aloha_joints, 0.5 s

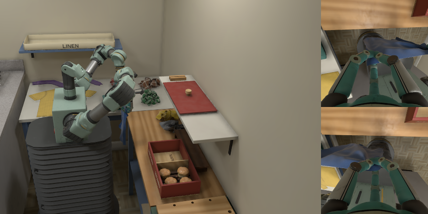R joints 139 24 -103 118 -73 84 1, 336 -34 244, 6 14 -99, -50 -86 -15, 0, tips 0 -5 148, 5 2 148, -6 6 149. L joints 131 51 -93 126 -83 99 -14, 336 161 244, 6 -26 -96, 49 -83 25, 0, tips 0 4 147, 6 -4 148, -7 -6 148. Torso joints 207. Base. Camera 127 -1621 1156, 22 85 -49, 97 -22 4
[2.289, 0.889, -1.630, 2.198, -1.443, 1.727, -0.239, 0.00, 0.000, 0.004, 0.147, 0.006, -0.004, 0.148, -0.007, -0.006, 0.148, 2.433, 0.427, -1.794, 2.066, -1.274, 1.468, 0.013, 0.00, 0.000, -0.005, 0.148, 0.005, 0.002, 0.148, -0.006, 0.006, 0.149, 0.207, 0.000, 0.000, 0.000]

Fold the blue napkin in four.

[2.173, 0.943, -1.678, 2.404, -1.596, 1.540, -0.052, 0.22, 0.000, -0.020, 0.132, -0.022, 0.013, 0.124, 0.022, 0.013, 0.124, 2.366, 0.372, -1.865, 2.246, -1.443, 1.290, 0.288, 0.24, 0.000, 0.020, 0.131, -0.024, -0.014, 0.123, 0.024, -0.014, 0.123, 0.207, 0.000, 0.000, 0.000]
